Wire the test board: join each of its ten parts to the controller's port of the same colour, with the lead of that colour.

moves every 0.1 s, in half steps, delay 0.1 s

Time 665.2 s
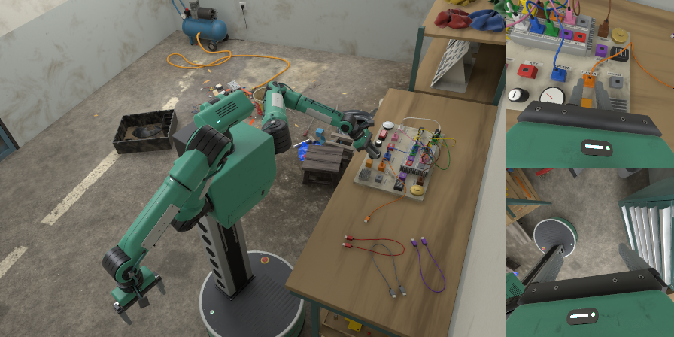C543 R386769399500600500431500428110e444678462 L605846621561571466451501413024e490780674

L496480502
hold
hold
B500500501
B497504510
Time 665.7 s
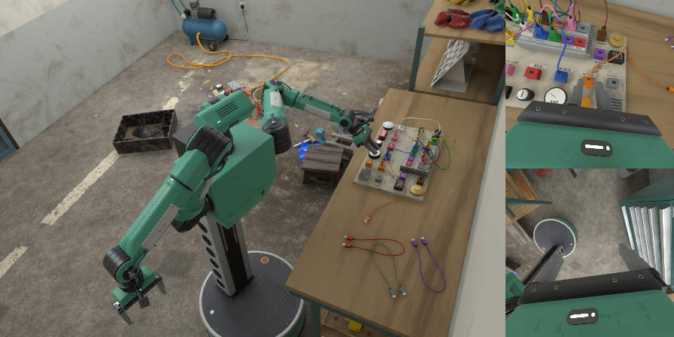C543 R387769399500600500431500428110e445678462 L604842622561571466451501413024e487778674

B491512527
B484520545
L498502510 B479525556
B478526560
B479524557
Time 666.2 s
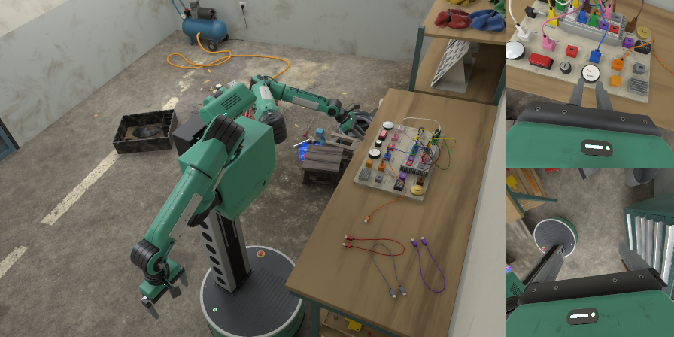C543 R407769405500600500441500419110e454678473 L592842656565571475464501407024e472778689

B484520547
B490513531
hold
hold
hold
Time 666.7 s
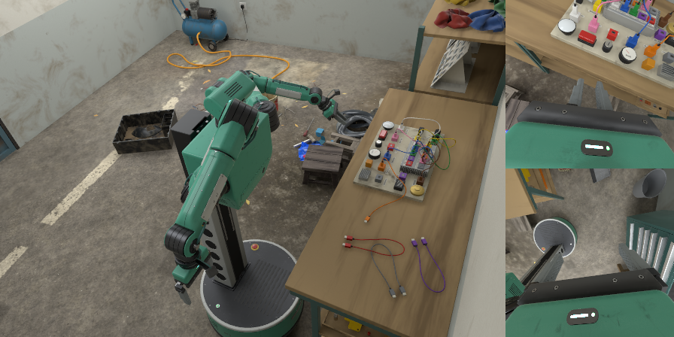C543 R424769413500600499451500413110e464678487 L578842684568571483475500403024e451778704

hold
hold
hold
hold
hold
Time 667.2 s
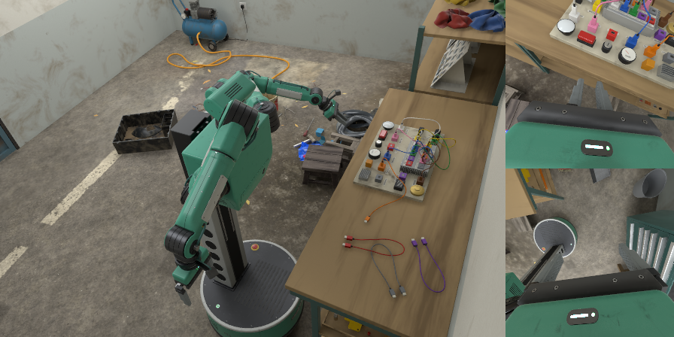C543 R424769413500600500451500413110e464678488 L578842683568571483475501403024e452778704

L496500451503490516500e524514504
R497500499 L497504406505480533500e561516513
L500504378506472539500e602512518
L498506370505470542500e641498517
L497506364503470543503e672488509
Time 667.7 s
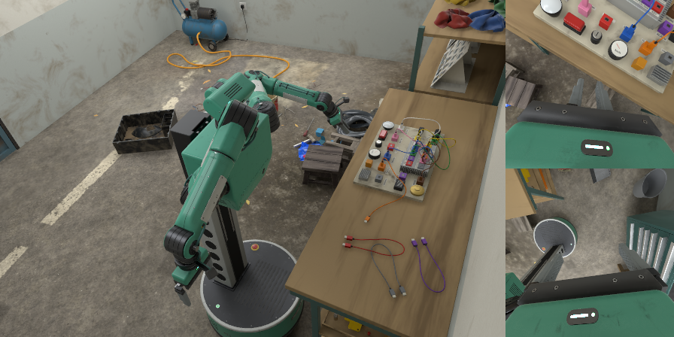C543 R424769412500600500451500413110e464678488 L578843664552585495490500400024e463780706

L497504360501470544500e694478494
L496504358499470545500e706466472
L496504358497470544500
L497504360492470544500
L497504360489470543500
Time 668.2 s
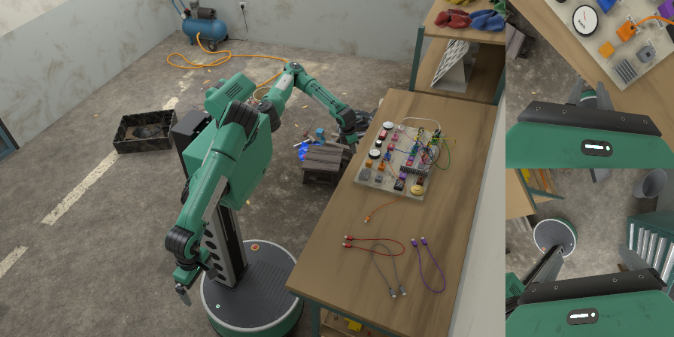C543 R424769412500600500451500413110e464678488 L578845627515599504518501402027e513773702

L496504358487470542500
L499504359484470541500e629460399
L501506358481470540500e613468393
L503506357479470539500
L501504358476470538503
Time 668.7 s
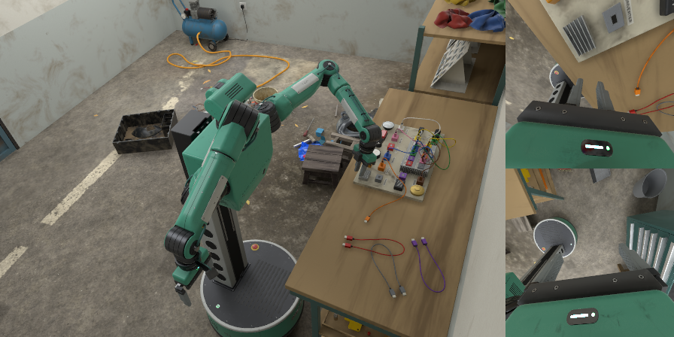C543 R424769412500600500451500413110e464678488 L578847590478597492543502410027e551761676

L502504360473470537500
L504506361473470535500
L505506362471470532500e544534421
L504514383470470530500e530542441
L504530416469470528500
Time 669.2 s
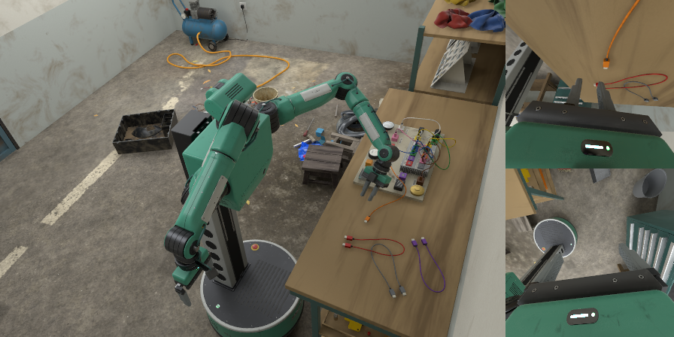C543 R424769412500600500451500413110e464678488 L578849553454580463565502424030e568765653

L505542455471472523500
L506542484475476517500
L505530502483484510500
L503514505
L500502500497498499500
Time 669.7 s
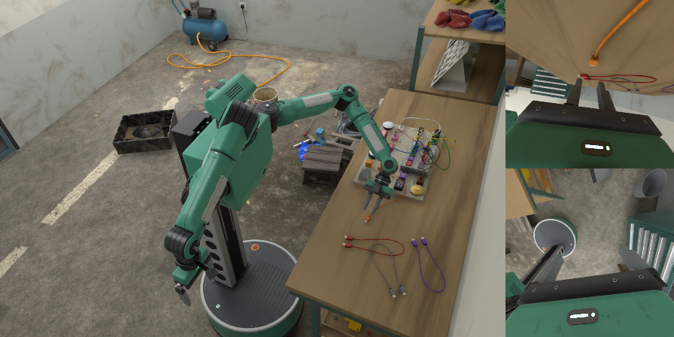C543 R424769412500600500451500413110e464678488 L579859544450562440578502437030e568779650

hold
hold
L499514503
L499530503
L500538500
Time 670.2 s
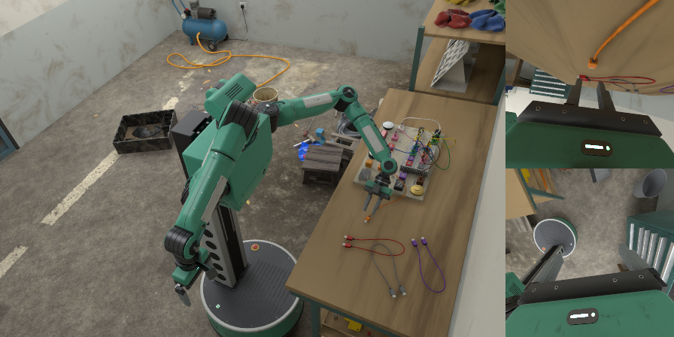C543 R424769412500600500451500413110e464678488 L579861544451562439578501438030e568780650

L499534498
L498528501500502500500
L498520501
hold
hold
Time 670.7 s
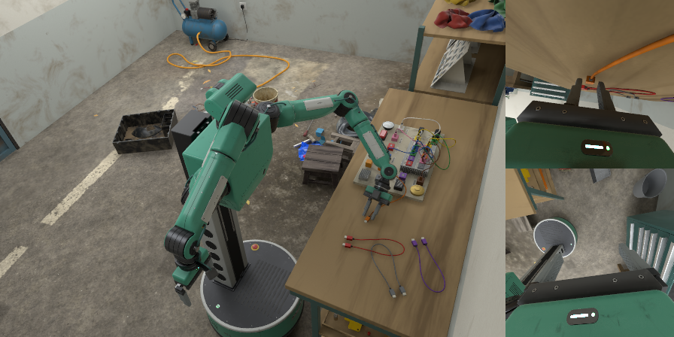C543 R424769412500600500451500413110e464678488 L579869544450562439578501437030e568785647

L500498500
L498498501500500500485
hold
L497498499
hold
L498500501
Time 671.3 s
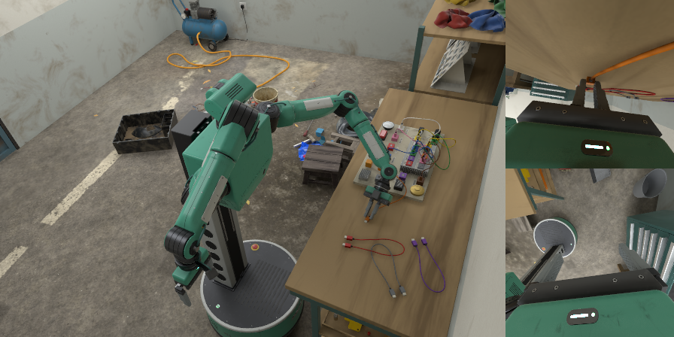C543 R424769412500600500451500413110e464678488 L579869544450562439578501437016e568785647

L498504501
L498506501
L498508501
L497508499
hold
hold
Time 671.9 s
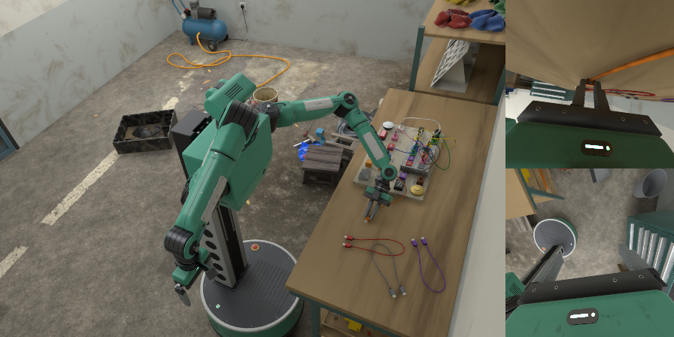C543 R424769412500600500451500413110e464678488 L579870544450562439578501437016e568786647

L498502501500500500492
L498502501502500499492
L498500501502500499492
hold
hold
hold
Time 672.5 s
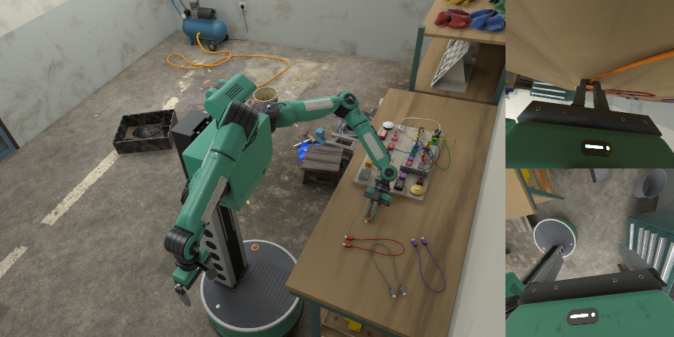C543 R424769412500600500451500413110e464678488 L579870544450562439578501437015e568786647

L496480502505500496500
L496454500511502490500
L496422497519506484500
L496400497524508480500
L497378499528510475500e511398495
